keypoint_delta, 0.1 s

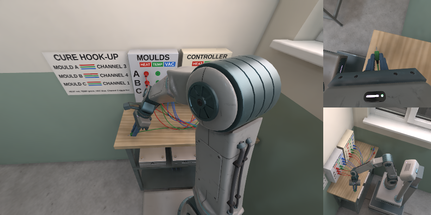R -137 488 372, -45 87 -19, -37 1 93, 13. Base. Camera 539, 0 65 76, 100 0 0

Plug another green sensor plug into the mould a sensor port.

R518447487496507536514508515 B500500500
